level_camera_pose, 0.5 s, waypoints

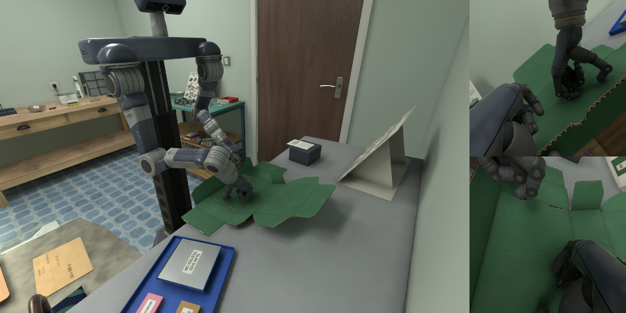R -20 522 692, -21 97 11, 89 14 44, 30, tips 16 16 107, 16 78 107, 6 44 74, -10 41 66, -21 39 60. L -17 472 820, 25 91 -32, -56 41 72, 33, tips 16 -13 108, 16 -79 107, 6 -44 74, -10 -40 66, -22 -39 60. Base. Camera 1305, -2 44 90, 100 5 0
R495631423479597511589514544030t500500500i500500500m500500500r500500500l500500500 L496618455525591468444541572033t500500500i500500500m500500500r500500500l500500500 B500500500

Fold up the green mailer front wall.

R494633423476596511588517544035i498510505m500500499r500499500l501500499 L506619447525591468444541572028t500496498m500500501l501500499 B500499500
